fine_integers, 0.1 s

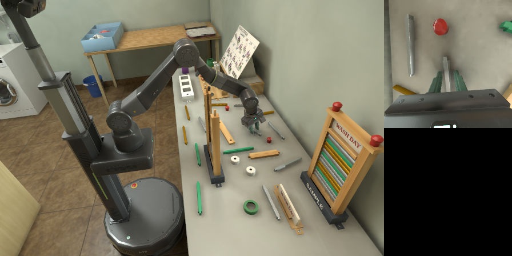R 738 -6 20, 24 11 -97, -88 -40 -26, 28. Base. Camera 361 -923 814, 3 79 -62, 99 -11 -9
73794,-594,1961,-24536,15689,-2051,2835,0,0,0

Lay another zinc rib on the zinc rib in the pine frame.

73832,-592,1945,-24538,15686,-2062,35,-16,22,0
